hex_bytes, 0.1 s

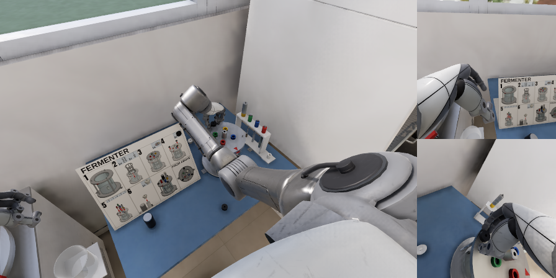R 24 650 681, 0 100 -1, 77 0 64, 34, tips 14 25 134, 26 75 135, 6 76 135, -11 44 69. L -436 496 208, 40 82 41, 72 0 -70, 18, tips 16 -27 122, 18 -75 123, 7 -47 80, -11 -43 71. Base. Head -34 48. Camera 1618, 0 75 67, 100 0 0

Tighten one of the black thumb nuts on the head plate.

7F98047F98037FA564AC58008008008008008008008008008008008008038077FD800800800D4F800800800800800800800800800800800800800800800800800
